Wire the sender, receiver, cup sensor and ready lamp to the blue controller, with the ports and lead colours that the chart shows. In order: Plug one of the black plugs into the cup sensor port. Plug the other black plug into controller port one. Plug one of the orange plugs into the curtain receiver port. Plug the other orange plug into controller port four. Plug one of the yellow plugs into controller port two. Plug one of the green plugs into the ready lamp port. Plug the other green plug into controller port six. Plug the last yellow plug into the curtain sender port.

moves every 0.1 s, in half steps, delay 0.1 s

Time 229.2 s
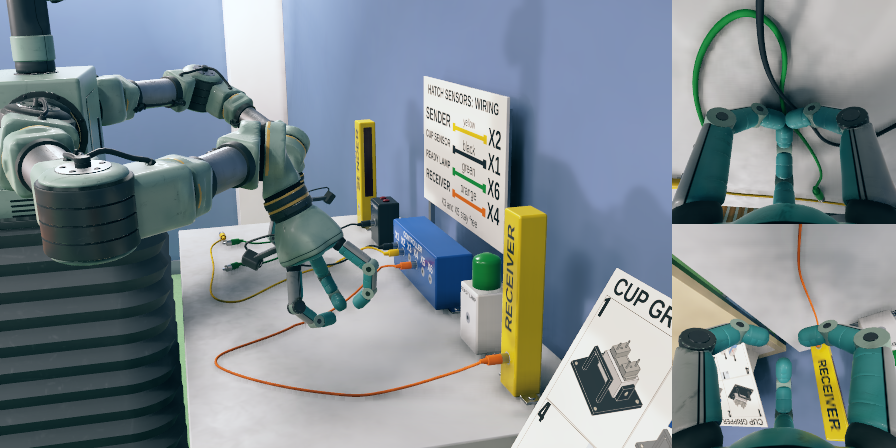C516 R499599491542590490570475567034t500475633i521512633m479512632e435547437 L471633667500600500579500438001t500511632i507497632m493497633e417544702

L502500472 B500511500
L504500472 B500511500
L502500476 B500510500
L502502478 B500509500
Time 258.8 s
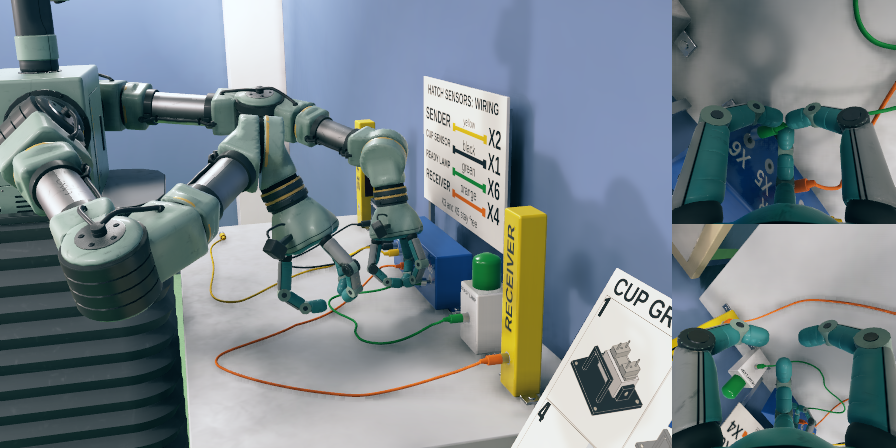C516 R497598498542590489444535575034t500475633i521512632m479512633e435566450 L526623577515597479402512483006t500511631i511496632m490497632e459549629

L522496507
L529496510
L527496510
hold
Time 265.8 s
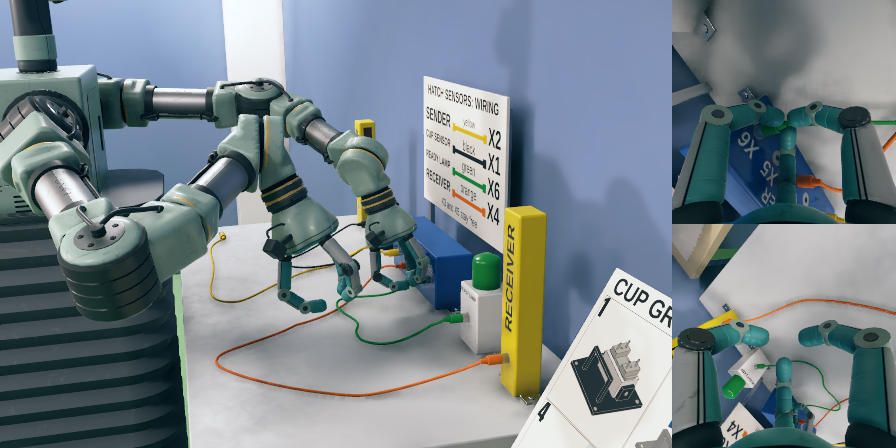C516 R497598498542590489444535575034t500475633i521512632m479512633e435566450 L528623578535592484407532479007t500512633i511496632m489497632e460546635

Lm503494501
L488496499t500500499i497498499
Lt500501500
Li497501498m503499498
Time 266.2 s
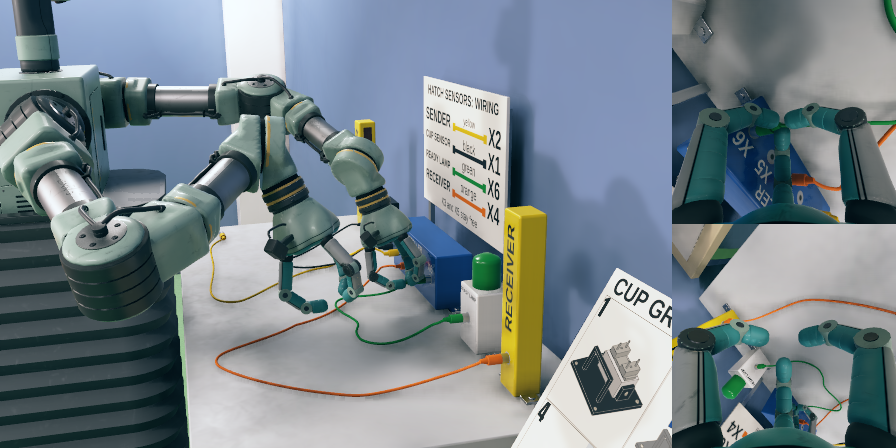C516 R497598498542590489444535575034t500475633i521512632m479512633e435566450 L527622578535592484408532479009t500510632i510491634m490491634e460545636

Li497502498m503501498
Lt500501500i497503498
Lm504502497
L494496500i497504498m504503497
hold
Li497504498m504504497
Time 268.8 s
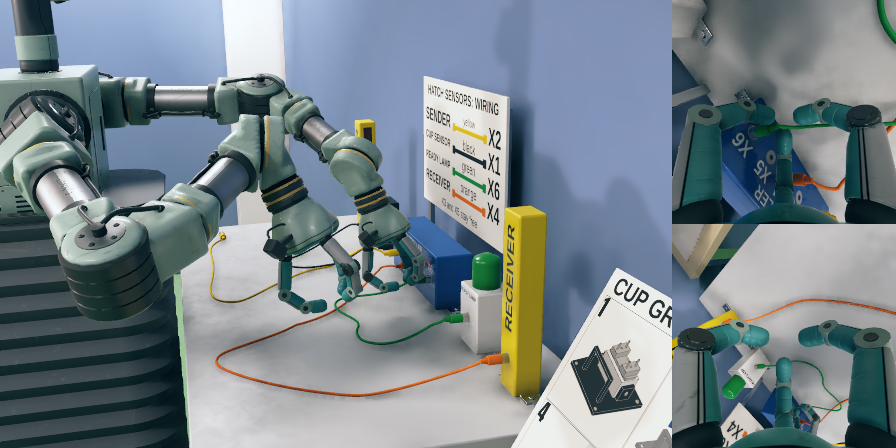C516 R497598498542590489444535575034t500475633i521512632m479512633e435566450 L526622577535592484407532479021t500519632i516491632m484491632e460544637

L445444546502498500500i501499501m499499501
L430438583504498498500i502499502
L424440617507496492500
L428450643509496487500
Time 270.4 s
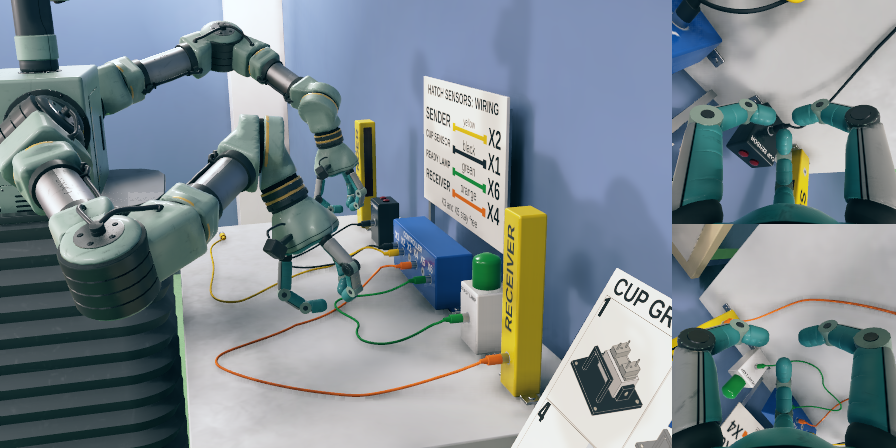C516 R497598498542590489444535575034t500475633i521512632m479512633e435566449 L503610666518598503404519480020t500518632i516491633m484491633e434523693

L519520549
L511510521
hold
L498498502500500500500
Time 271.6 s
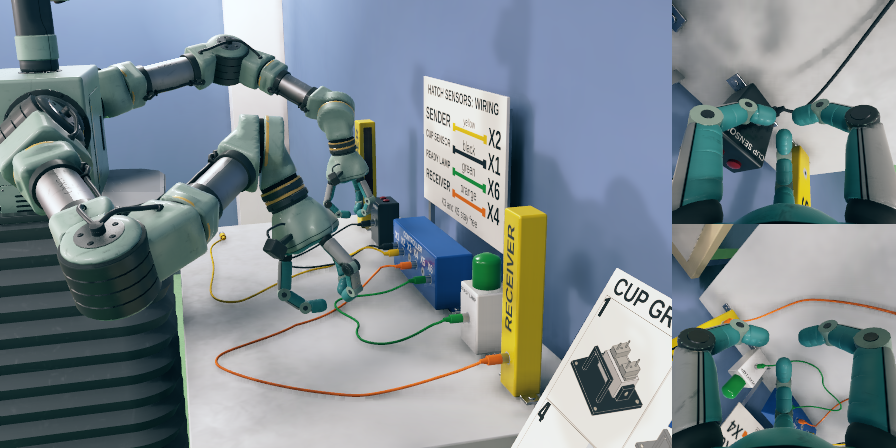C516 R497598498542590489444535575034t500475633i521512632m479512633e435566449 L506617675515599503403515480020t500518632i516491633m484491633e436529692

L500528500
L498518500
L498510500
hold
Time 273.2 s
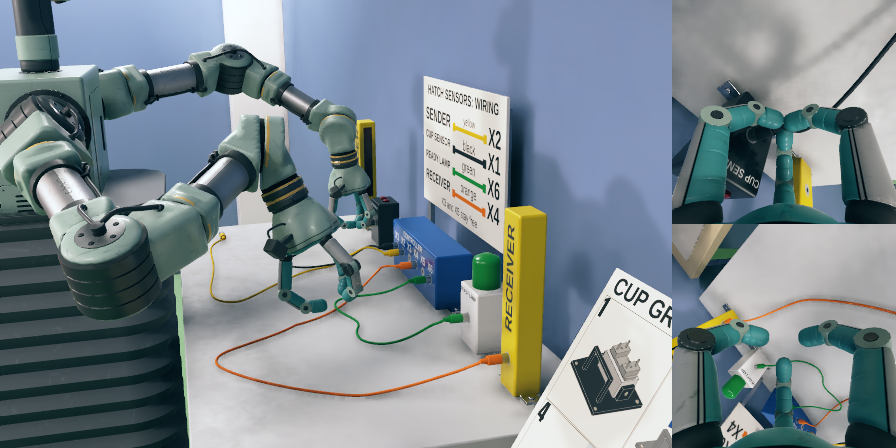C516 R497598498542590489444535575034t500475633i521512632m479512633e435566449 L507623675515599503403516480003t500508629i510496630m491496630e437533692

hold
Lt500498500i493502497m507503497
L496496500t500499500i494502497m506503497
L496494500i495501498m505502498
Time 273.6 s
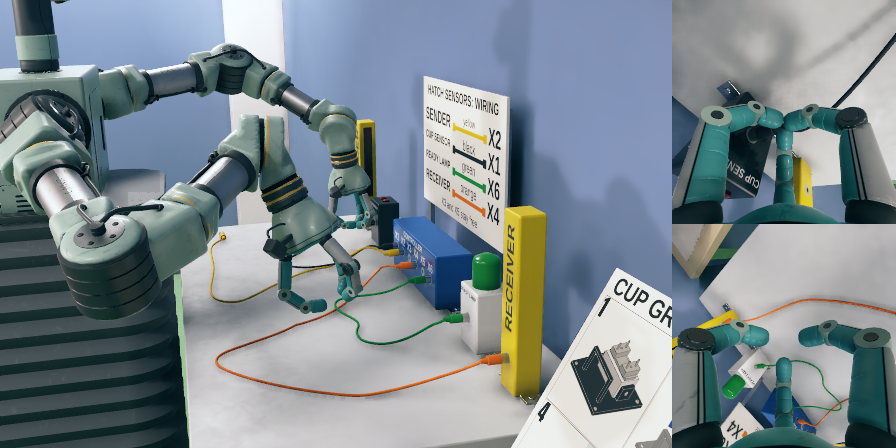C516 R497598498542590489444535575034t500475633i521512632m479512633e435566449 L507623675515599503403516480004t500509631i510496632m491495632e437533692

L496492500i495501498
Lt500500501i496501498m504501498
Li497500499m503501499
Lt500501500
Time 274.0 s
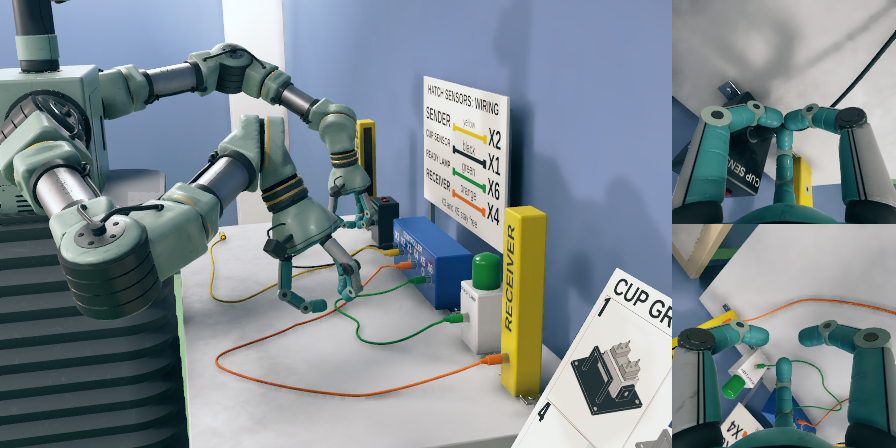C516 R497598498542590489444535575034t500475633i521512632m479512633e435566449 L507623675515599503403516480005t500509632i510495633m490495633e437532692

Lt500501500i497500499m503501499
hold
Li498500499m502501499
L498498502
L502498502
L512498505m502500499
L522496505
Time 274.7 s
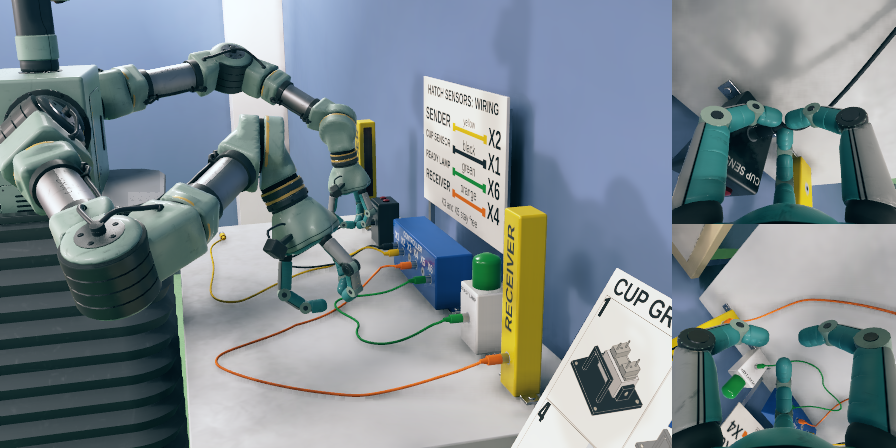C516 R497598498542590489444535575034t500475633i521512632m479512633e435566449 L507623675515599503403515480006t500510632i511496633m490495633e437533691

L522496505
hold
L504494502
L494496500i497496500m503498500
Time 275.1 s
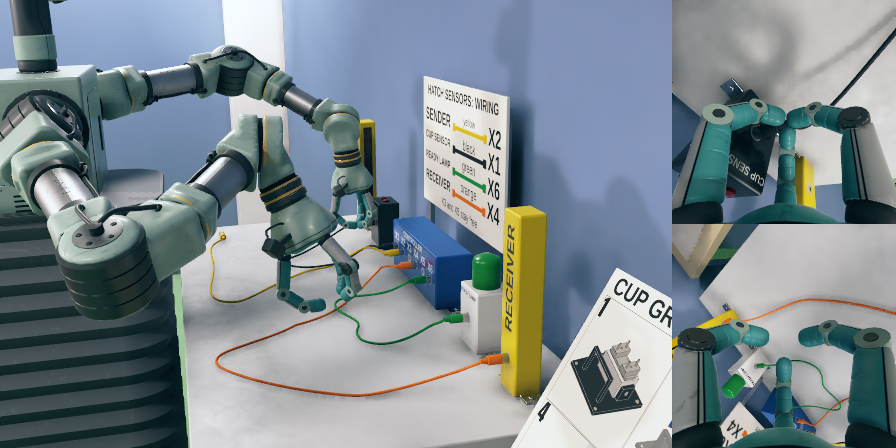C516 R496598498542590489444536575034t500475633i521512632m479512633e435566450 L508623675515599503403515480007t500512633i511499632m490498632e438534690

L484496499
L478496497m503498499
Lt500499500m502498500
hold
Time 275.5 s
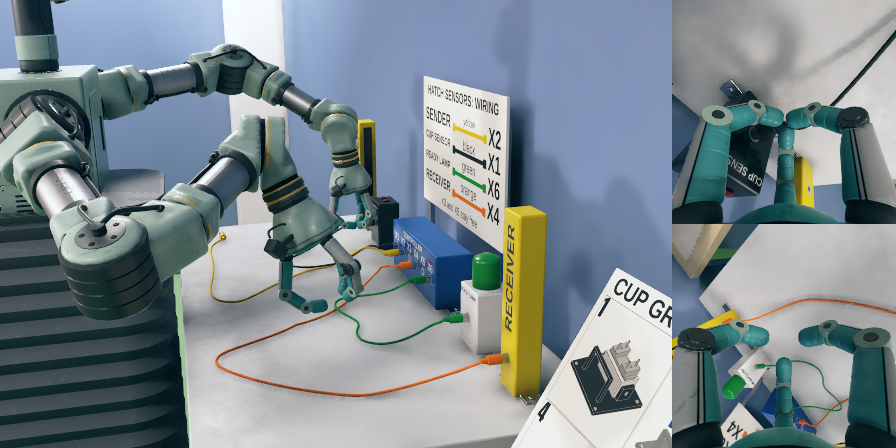C516 R497598498542590489444535575034t500475633i521512632m479512633e435566450 L507623675516599503403516480006t500511632i511495633m490495633e437532692

L490496499i498500499
Lt500501500i499500499m501501498
Lm501502498
hold
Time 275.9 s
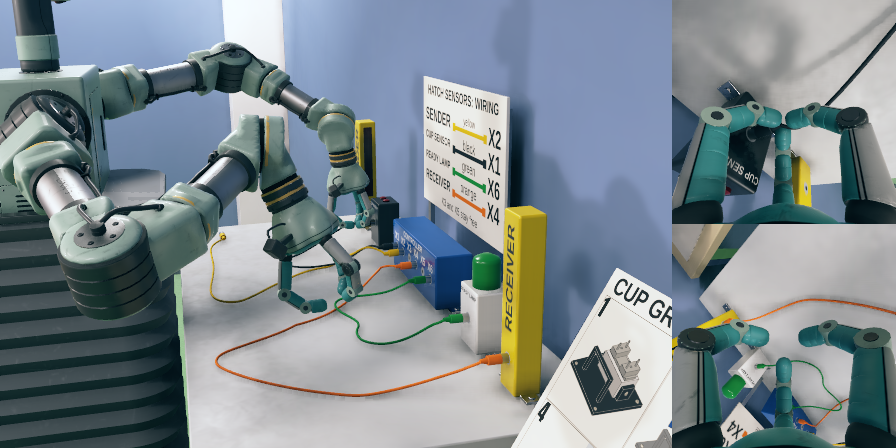C516 R497598498542590489444535575034t500475633i521512632m479512633e435566449 L506622675516599503403516480008t500511632i510494633m489492634e436532692

L494498500t500508500i506496499m494499498
Li508495499m493499497
Lm493499497
Li503498500m496499499
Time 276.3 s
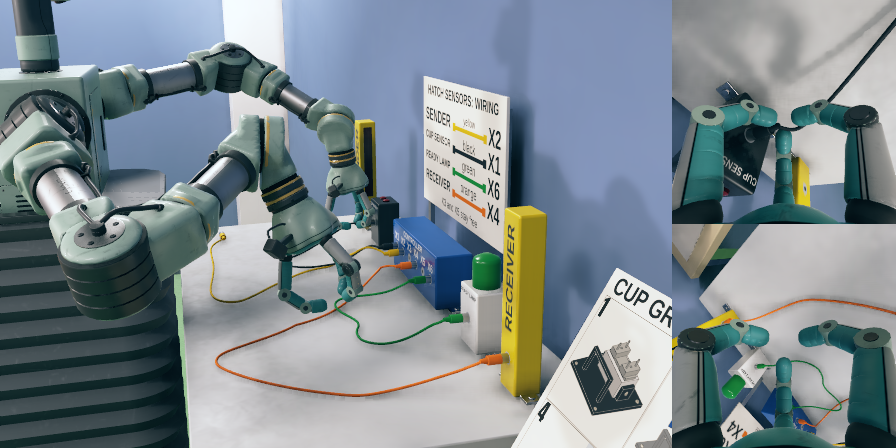C516 R497598498542590489444535575034t500475633i521512632m479512633e435566449 L506622675515599503403516480022t500519632i517490632m484491631e436532692

L496498502i500500501m499499501
Lm501500502
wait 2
L488486497t500505500i504498500m497498500
L478474495m496497500
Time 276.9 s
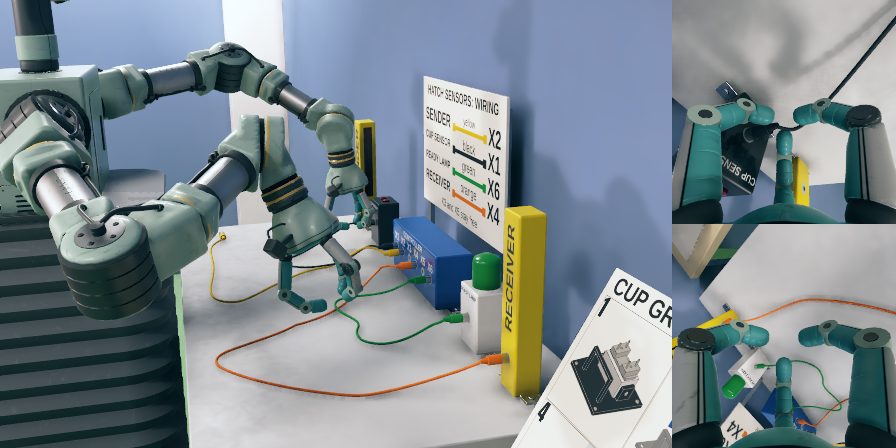C516 R497598498542590489444535575034t500475633i521512632m479512633e435566449 L505623675515599503403516480023t500519632i517490633m483491633e436532693

L462456493i504498500m496497500e474476522
L453444491e466476530
L443432488
L439428488
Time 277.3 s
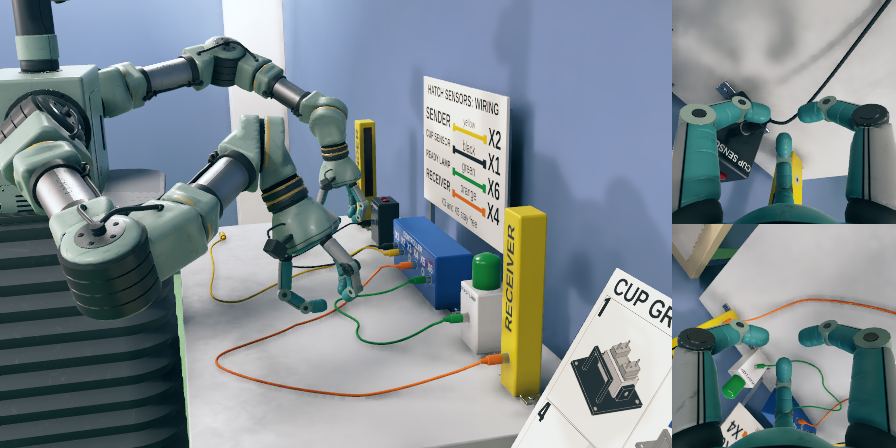C516 R497598498542590489444535575034t500475633i521512632m479512633e435566449 L500616673516599503403516480032t500524632i521488633m479488633e430527697

L443434488
L453446491
L470466494
L484482499
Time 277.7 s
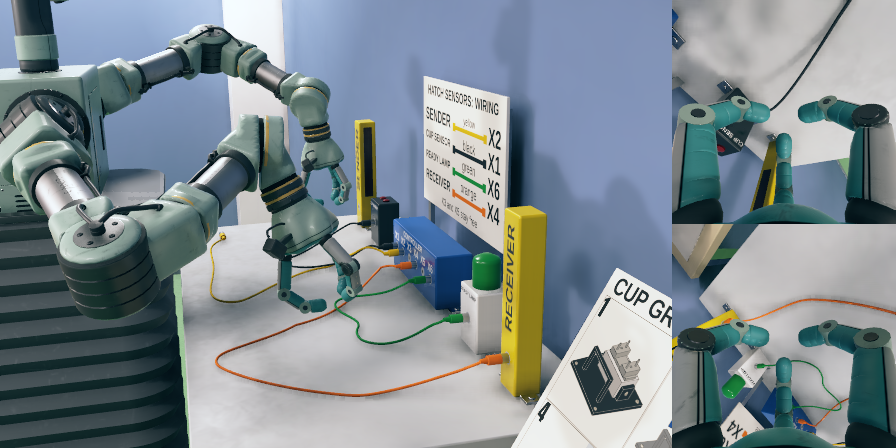C516 R497598498542590489444535575034t500475633i521512632m479512633e435566450 L491606672516599503403516480033t500524632i521488633m479488633e424520701

hold
hold
hold
hold
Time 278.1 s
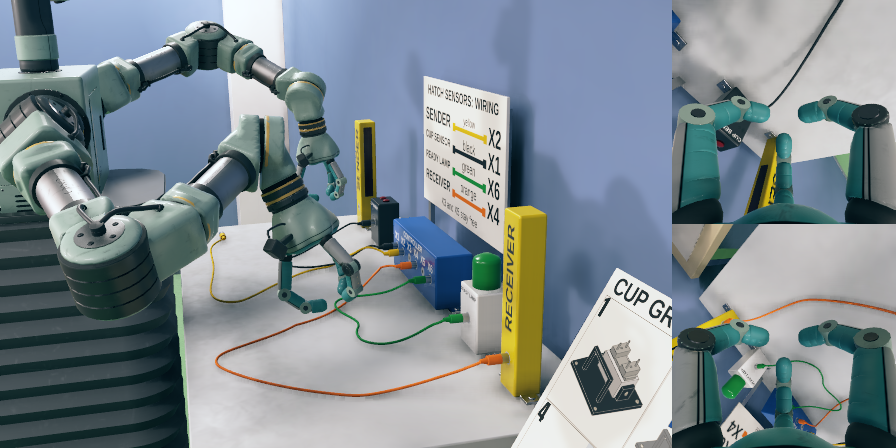C516 R497598499542590489444535575034t500475633i521512632m479512633e435566450 L490605672515599503403516480033t500524632i521488633m479488633e423520701

hold
hold
L498498498
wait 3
L498498500
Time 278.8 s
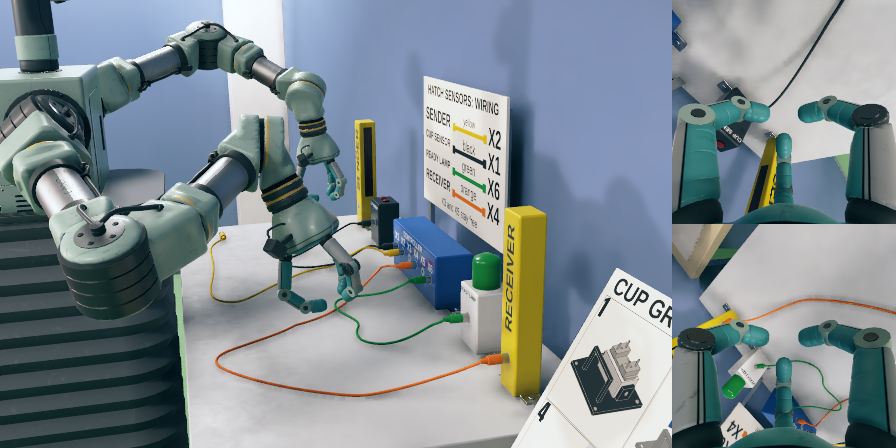C516 R497598498542590489444535575034t500475633i521512632m479512633e435566450 L490605671515599503403516480033t500524632i521488633m479488633e423520701

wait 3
L496498498498498500500
L497498492494494500500
L495500486488490499500e502504500
L494502478484486499500e500504502
L490502469478482498500e498506504
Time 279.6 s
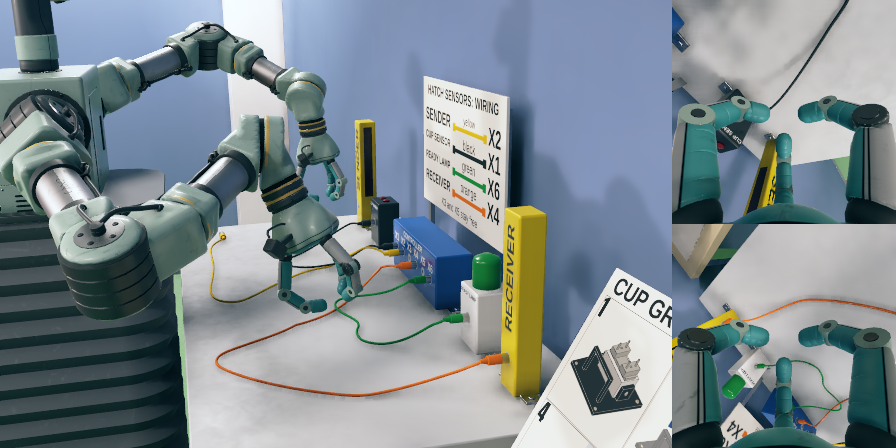C516 R497598498542590489444535575034t500475633i521512632m479512633e435566450 L490605670515599500404515476033t500524632i521488633m479488633e423520702

L491502461472478498500e493510508
L489500455466474500500e493516510
L491496451462468501500e491516511
L492492445456462503500e489516513
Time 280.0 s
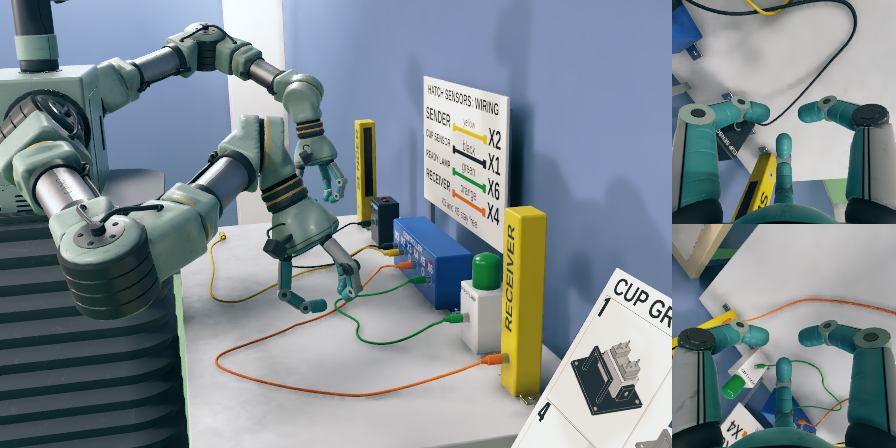C516 R497598498542590489444535575034t500475633i521512632m479512633e435566450 L489605663516598486408510462033t500524632i521488633m479488633e421522703

L494488439452456503500e485514515
L494482437446452504500e483518517
L498474436441446508500e483522517
L502466438437442512500e479520519
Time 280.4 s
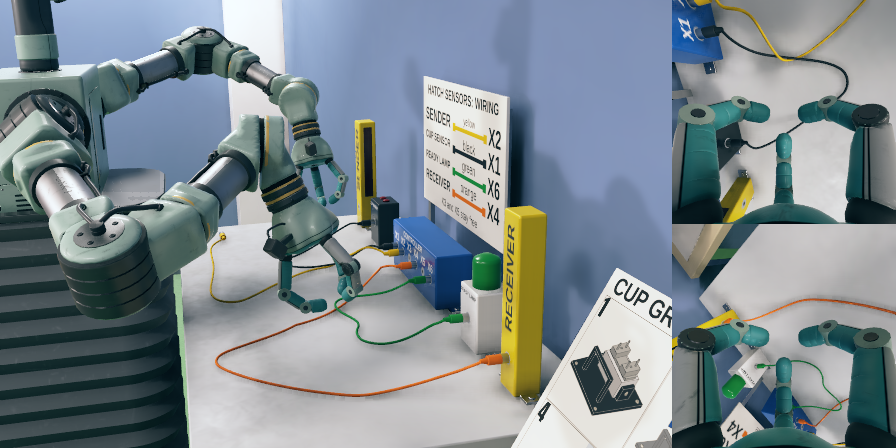C516 R497598498542590489444535575034t500475633i521512632m479512633e435566450 L488603652520591465421494439033t500524632i521488633m479488633e419524706

L506458440433436513500e479524519
L512450447431432517500e472524522
L517444457426426521500e472526522
L524438470422424527500e470524522
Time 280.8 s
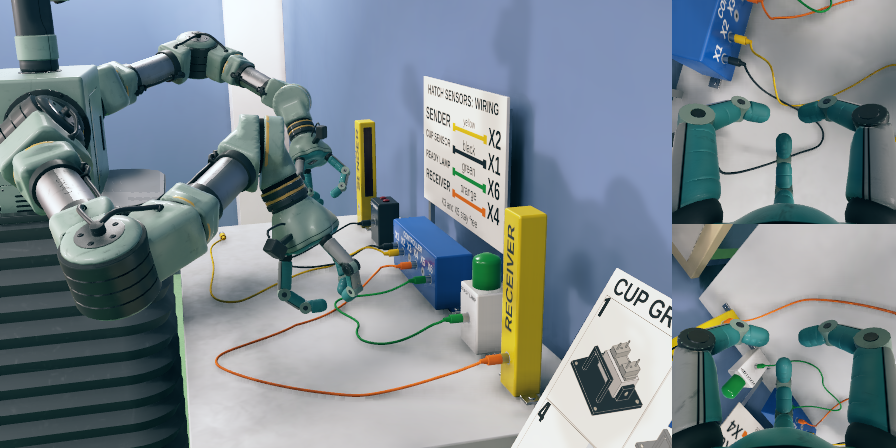C516 R497598499542590489444535575034t500475633i521512632m479512633e435566450 L490596642530576442449462423033t500524632i521488633m479488633e414527710

L529436484418420530500e473528520
L532434498415418534500
L535436514413414538500
L536440533411412542500
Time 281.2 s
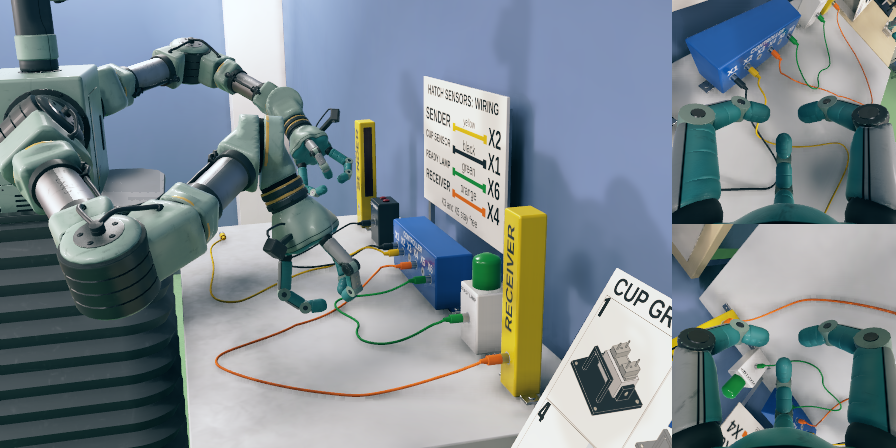C516 R497598498542590489444535575034t500475633i521512632m479512633e435566450 L496585639549553430494423437033t500524632i521488633m479488633e409531713

L537448551409410544500
L533458568407410546500
L528474584405410548500
L519490598404410550500
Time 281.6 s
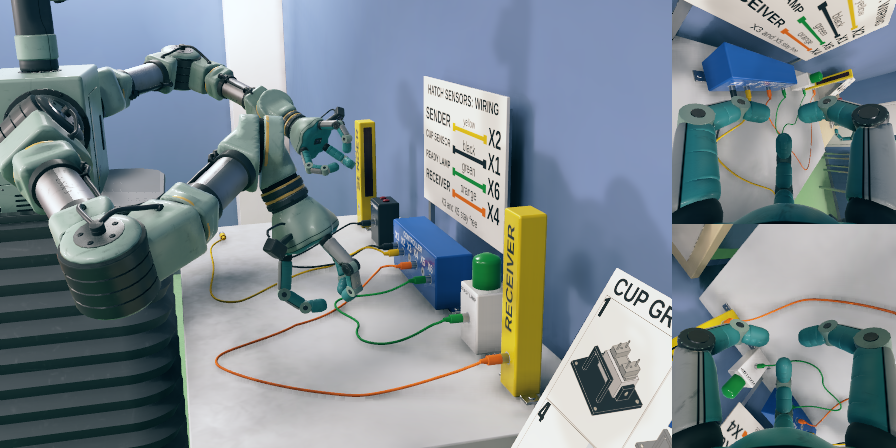C516 R497598499542590489444535575034t500475633i521512632m479512633e435566450 L503577647572534440537407492033t500524632i521488633m479488633e402534717

L509504607404408552500
L494522612406408554500e457522515
L480538613408408554500e459522513
L464552612410408552500
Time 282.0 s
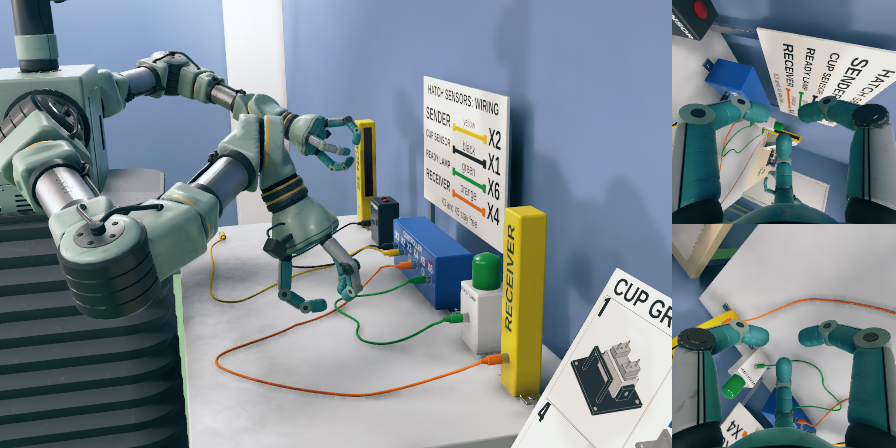C516 R497598499542590489444536575034t500475633i521512632m479512633e435566450 L506577663587531461549430553033t500524632i521488633m479488633e396537719

L451562607416410550500
L437568600422412549500
L426574591428416549500
L412574578433418548500
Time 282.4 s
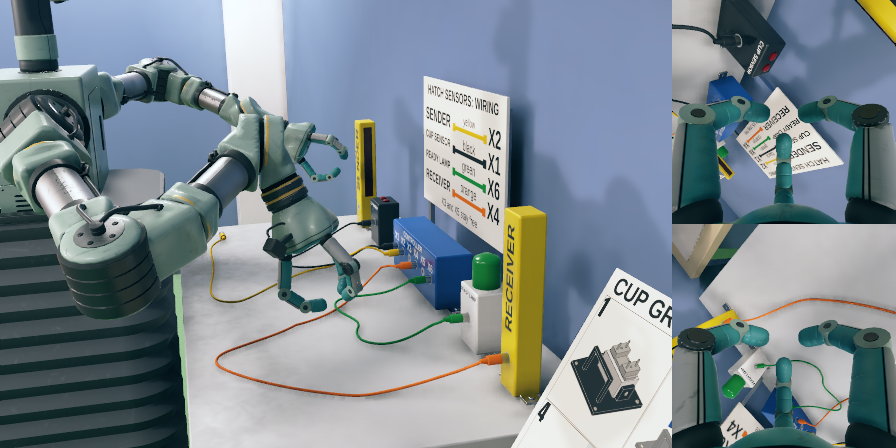C516 R497598499542590489444536575034t500475633i521512632m479512633e435566450 L498589684587548492517486598033t500524632i521488633m479488633e386541722

L403574566439420548500
L394572551445424548500e463512508
L389568539449428549500
L386564528453432547500
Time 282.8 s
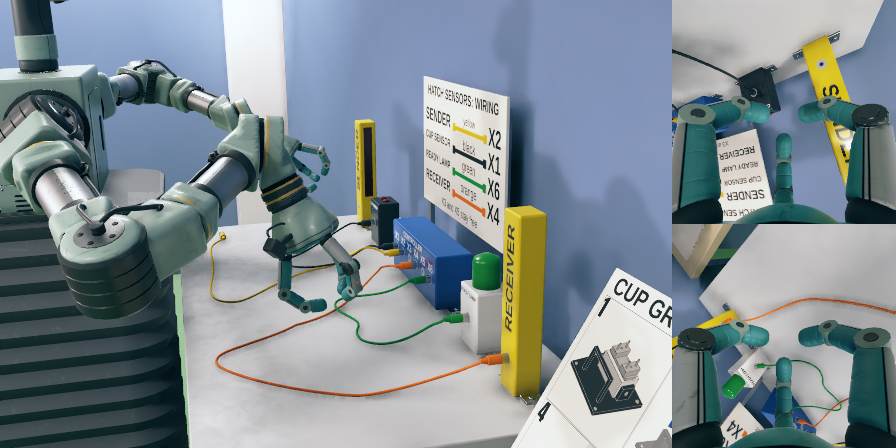C516 R497598499542590489444536575034t500475633i521512632m479512633e435566450 L482602696570571507471519594033t500524632i521488633m479488633e379542723

L383556516457436545500
L383548508463440544500
L388540500467446544500
L392532495471450542500
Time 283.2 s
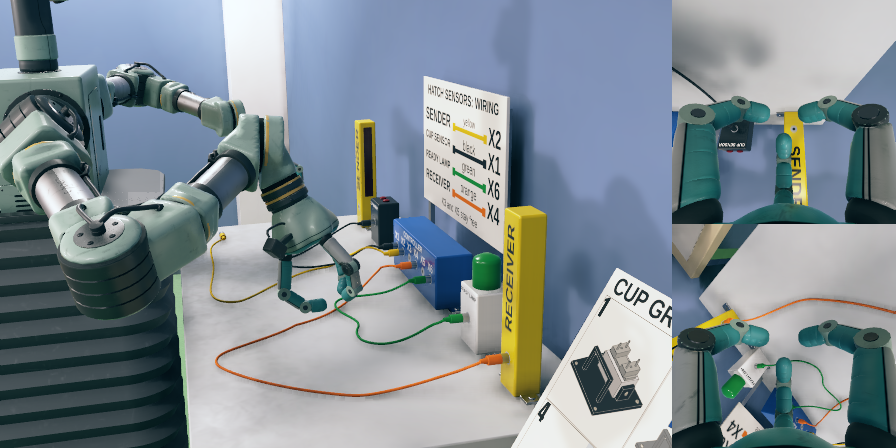C516 R497598499542590489444536575034t500475633i521512632m479512633e435566450 L462613699546588510434527570033t500524632i521488633m479488633e372543724

L399524489473454538500
L405518487477460537500
L413514484482464533500
L421510485484470531500
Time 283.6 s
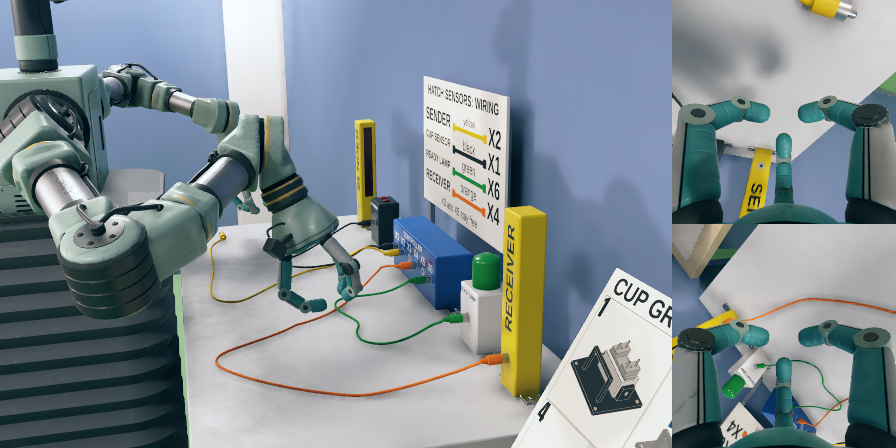C516 R497598499542590489444536575034t500475633i521512632m479512633e435566450 L445617698524597505413519546033t500524632i521488633m479488633e368543724

L429506485486474527500
L439502486488478523500
L449500488491482519500
L459498489493486516500
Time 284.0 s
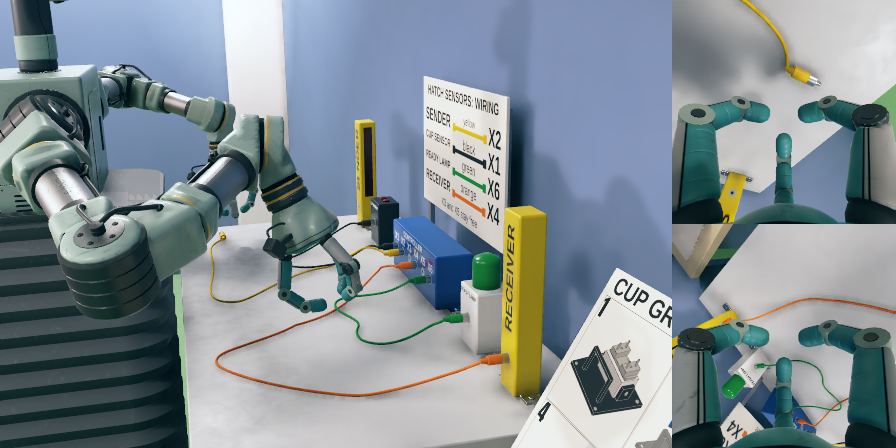C516 R497598499542590489444536575034t500475633i521512632m479512633e435566450 L433619696508600500405508532033t500524632i521488633m479488633e365544724

L468496492495490514500
L478496493495492510500
L486496495
hold
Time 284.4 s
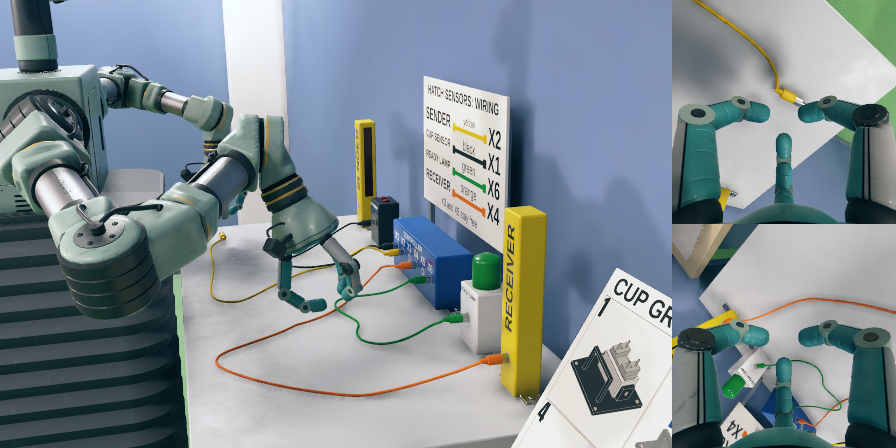C516 R497598499542590489444536575034t500475633i521512632m479512633e435566450 L428619694501600497403502525033t500524632i521488633m479488633e364544724

L496498500
hold
hold
L501512492
L501526484
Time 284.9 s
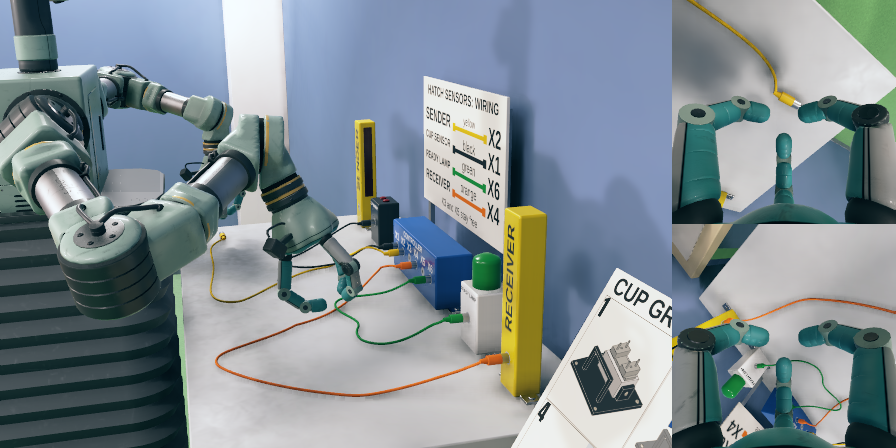C516 R497598499542590489444536575034t500475633i521512632m479512633e435566450 L427619694501600496403502525033t500524632i521488633m479488633e364544724

L503542478
Re502504502 L504548476e530516500
L503548482
L501544488
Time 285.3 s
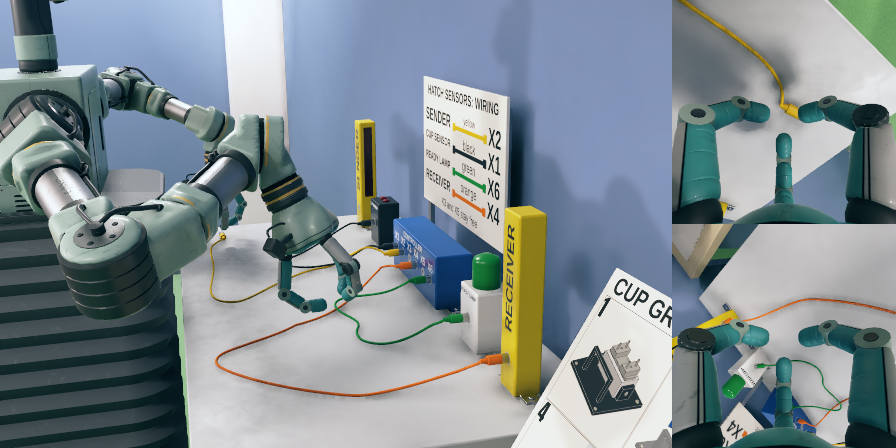C516 R497598499542590489444536575034t500475633i521512632m479512633e435566450 L428627691500600496403501525033t500524632i521488633m479488633e368546724

L500536494
L498528498
L498520498
L498514500
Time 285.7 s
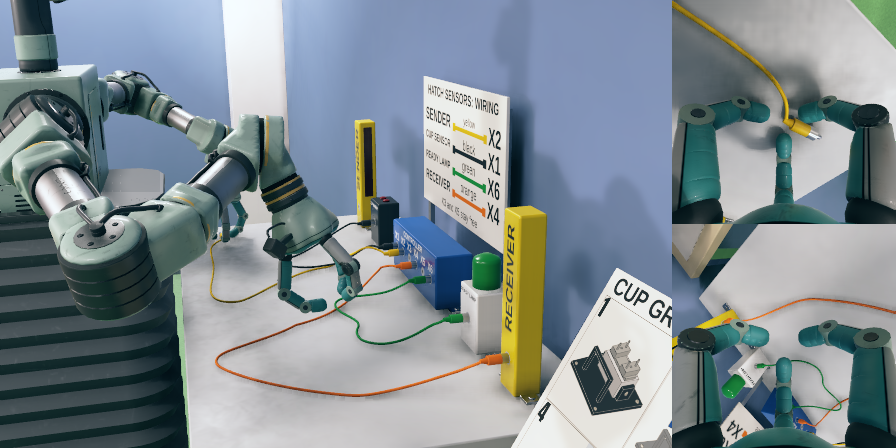C516 R497598499542590489444536575034t500475633i521512632m479512633e435566450 L428633690501600496403501525033t500524632i521488633m479488633e370548724

hold
L498502500
hold
Lt500491501i492504500m507504501
Lt500488501i489506500m510506501
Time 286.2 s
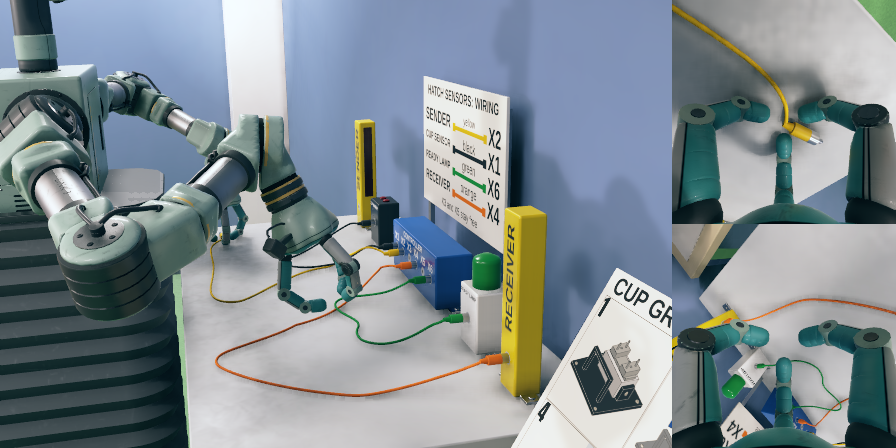C516 R497598499542590489444536575034t500475633i521512632m479512633e435566450 L428633690501600497403502525030t500522632i520489633m480489632e371548724

Lt500489501m510506501
Lt500499499i495503497m504502498
L498502500500500500500t500495494i490506491m510506491
Lt500489490i485509485m516510485
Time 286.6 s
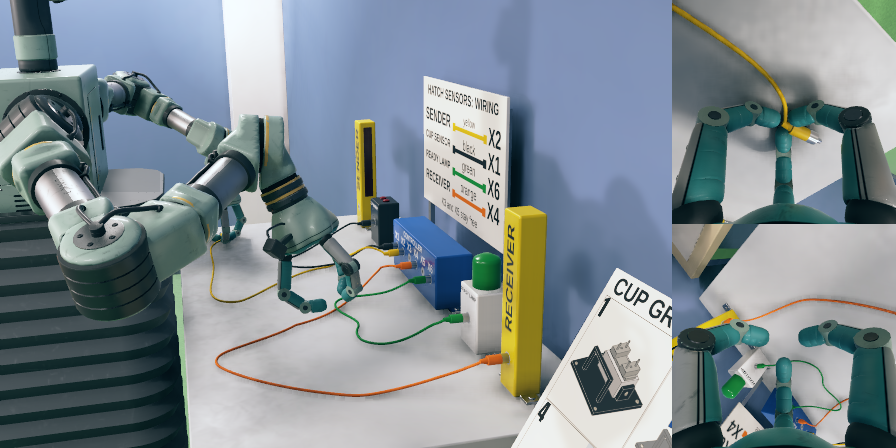C516 R497598499542590489444536575034t500475633i521512632m479512633e435566450 L428633690501600497403502525012t500514632i511494631m487492632e370548724

L498496500t500490493i489506490m512509489
L496486498t500493497i494503497m508506496
L496478498m507505497
L498472498i495503498
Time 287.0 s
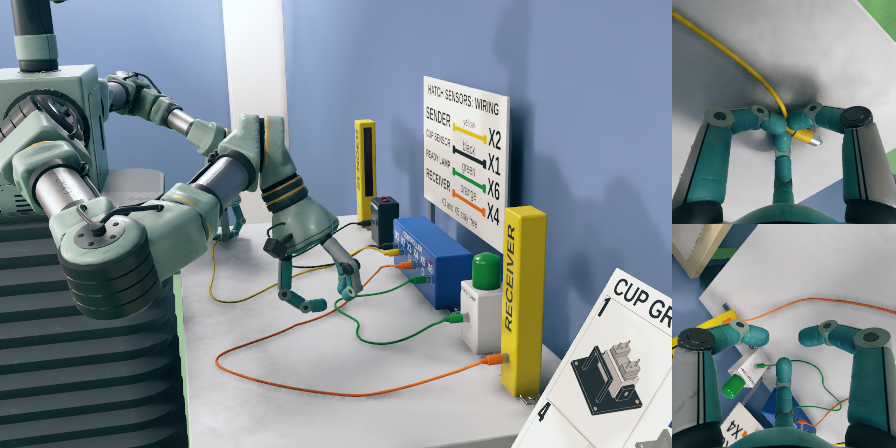C516 R497598499542590489444536575034t500475633i521512632m479512633e435566450 L428633690501600497403502525002t500511630i505497628m493494628e370548724

L500468500t500493497
L500464500i495503498m505505497
L498462500t500494498i496502499m505505498
L498462500t500495498i497502499m504504498
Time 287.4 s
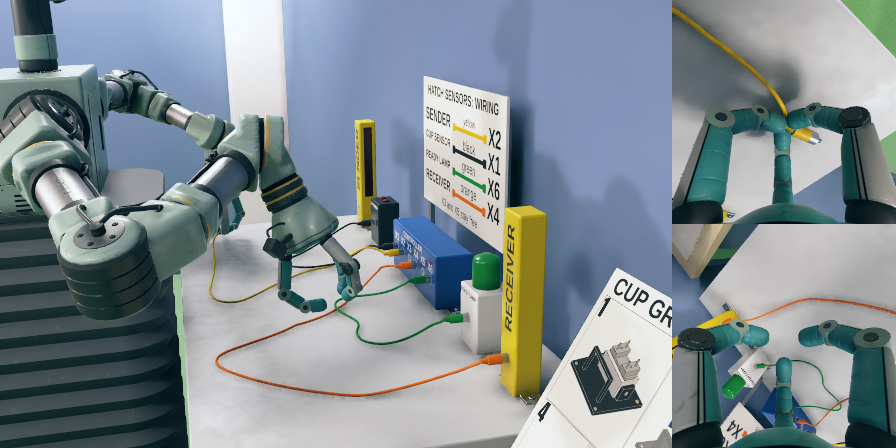C516 R497598499542590489444536575034t500475633i521512632m479512633e435566450 L428627690501600497403502525002t500511632i505497629m493494630e369546724

L496470500i498501499m503504498
Lt500496498i499501500m502503499
Lt500497499i500500501m501503500
Lt500498499i501500501m500502500
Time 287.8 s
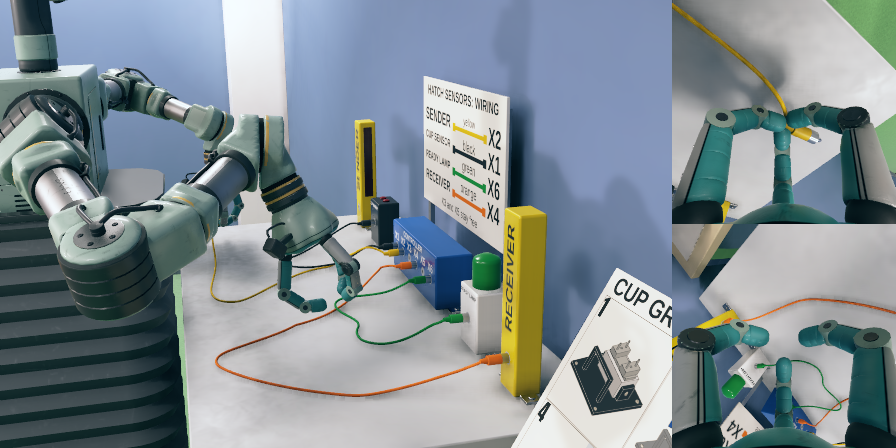C516 R497598499542590489444536575034t500475633i521512632m479512633e435566450 L428624690501600497403502525003t500511633i506496630m493493631e367546724

hold
hold
Lm500502500
L500496498t500498499i501500501
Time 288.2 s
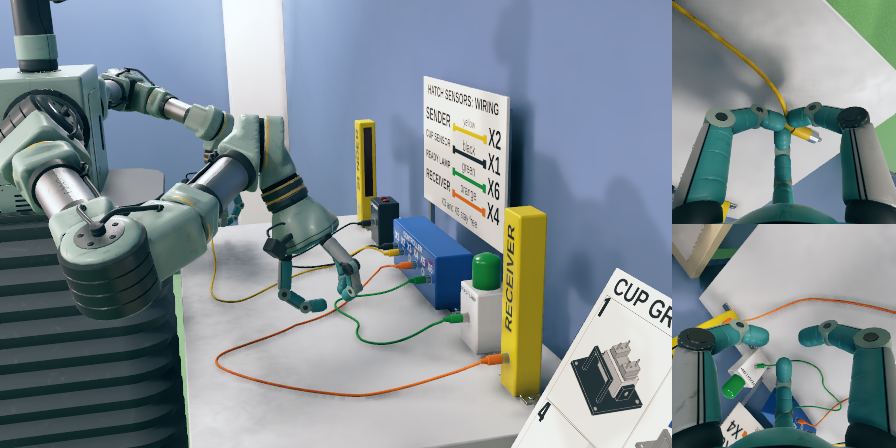C516 R497598499542590489444536575034t500475633i521512632m479512633e435566450 L428624690501600497403502525004t500512633i506496631m492493632e367546724

L502490500
L508480503502502500500i501499501m500502500
L524466508504510496500i501499501
L541456513508522495500
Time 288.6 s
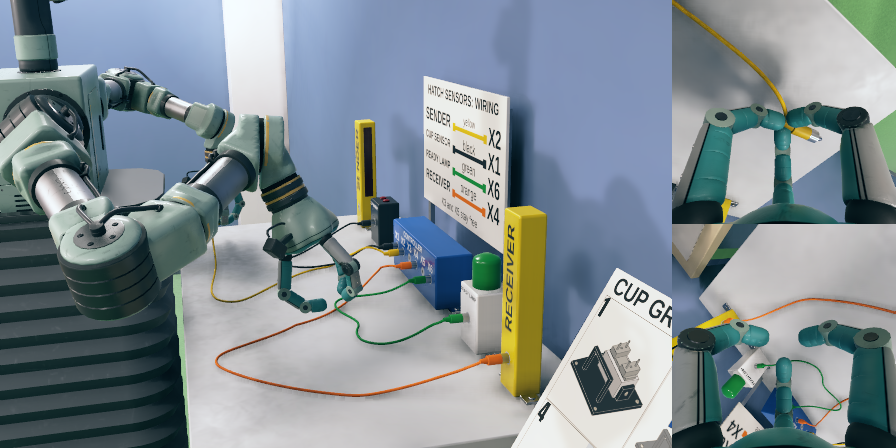C516 R497598499542590489444536575034t500475633i521512632m479512633e435566450 L429622690501600497404502526005t500512633i507496632m491493633e368545724

L561452520517538489500
L572456525525550484500
L578466525534562478500
L578476525540566475500
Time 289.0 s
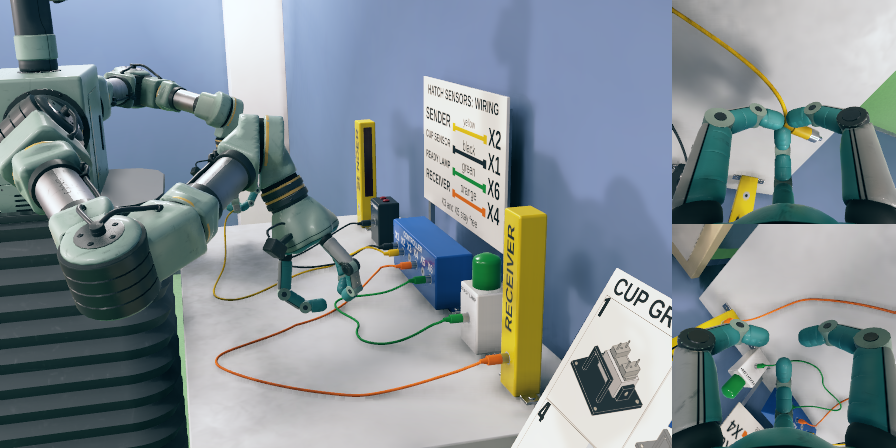C516 R497598499542590489444536575034t500475633i521512632m479512633e435566450 L441615694510599508414505550005t500512633i507496632m491493633e374544724

L576484525542572477500e538498499
L576488525539574483500
L580492528534576494500
L582496528530576506500
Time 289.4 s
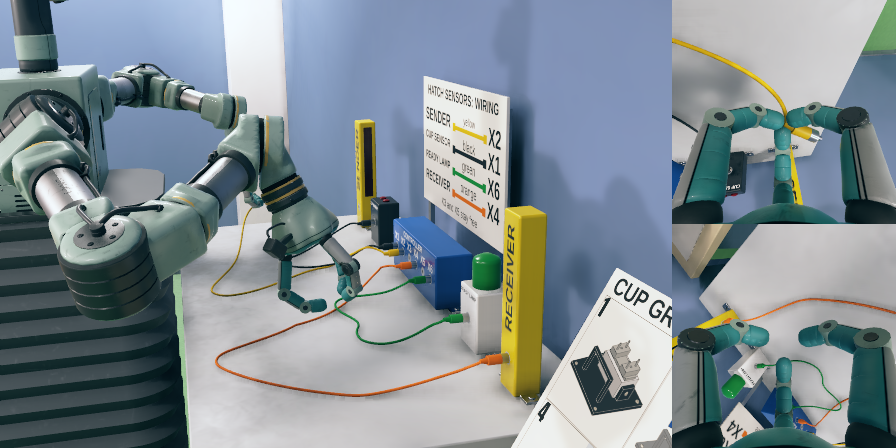C516 R497598499542590489444536575034t500475633i521512632m479512633e435566450 L455613699527594522442498581005t500511633i507495632m491493633e380544723

L586500530523576518500
L586502530516576529500
L588506530509574539500
L588512528505572546500
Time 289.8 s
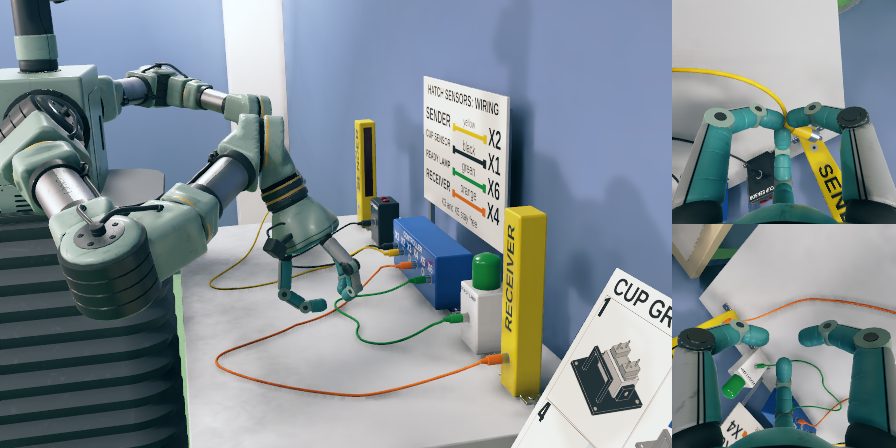C516 R497598499542590489444536575034t500475633i521512632m479512633e435566450 L469613704522595521483483597005t500511633i507495632m491493633e393544720

L590520528503566546500
L588526526501558540500
L581534522500544528500
L569536519501530516500
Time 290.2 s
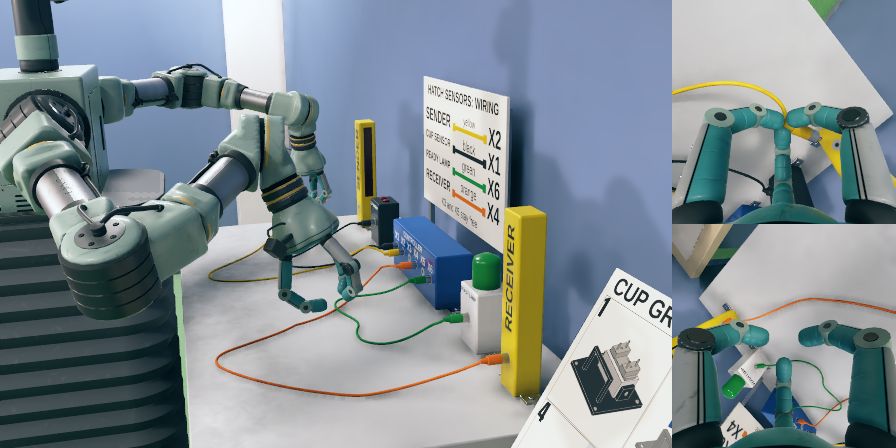C516 R497598499542590489444536574034t500475633i521512632m479512633e435566450 L484618708505598517521483596005t500511633i507495632m491493633e413545712

L549530513
L529520510
L514510505502502498500
hold
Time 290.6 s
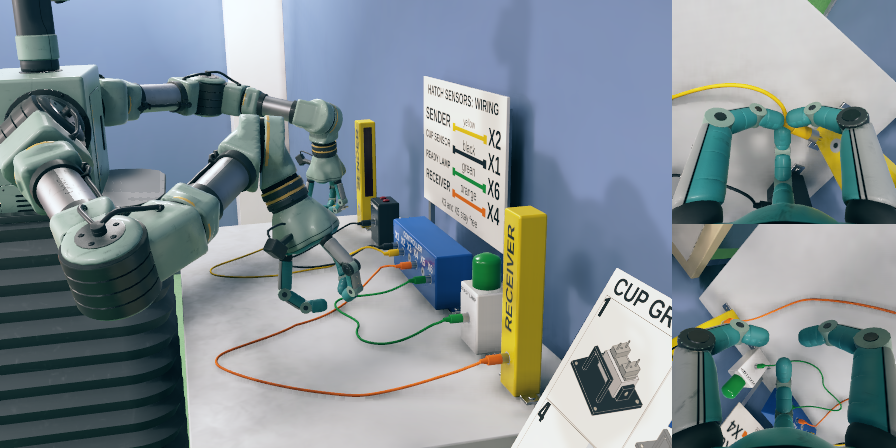C516 R497598499542590489444536575034t500475633i521512632m479512633e435566450 L491623710503599517528483595005t500511633i507495632m491493633e420549707

hold
hold
hold
L502494500500502502500
L506492500498504506500
